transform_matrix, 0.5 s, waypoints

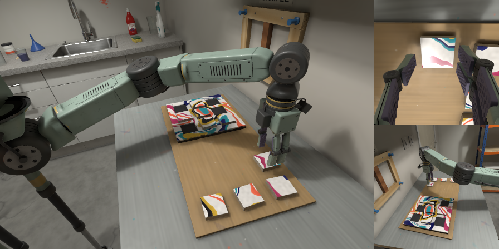R 835 -175 60, 0 0 -100, -9 -100 0, 59. Base. Camera 525 -485 459, 21 78 -60, 94 -32 -8
matrix: 0.996 -0.085 -0.005 0.835 -0.085 -0.996 0.005 -0.175 -0.005 -0.004 -1.000 0.060; gripper: 0.059
base: 0.000 0.000 0.000

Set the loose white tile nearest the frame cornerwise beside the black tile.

matrix: 0.996 -0.085 0.001 0.836 -0.085 -0.996 0.002 -0.176 0.001 -0.002 -1.000 0.060
